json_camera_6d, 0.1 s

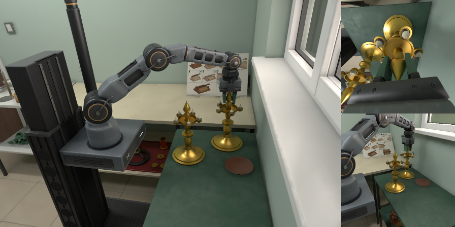R 279 -68 1158, 7 88 47, 100 -2 -10, 33. Base. Camera 757, -6 -88 -47
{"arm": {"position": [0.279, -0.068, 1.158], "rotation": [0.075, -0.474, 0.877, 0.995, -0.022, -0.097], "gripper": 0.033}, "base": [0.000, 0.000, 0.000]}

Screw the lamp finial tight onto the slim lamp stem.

{"arm": {"position": [0.279, -0.068, 1.159], "rotation": [0.116, -0.475, 0.873, 0.991, -0.002, -0.133], "gripper": 0.025}, "base": [0.000, 0.000, 0.000]}
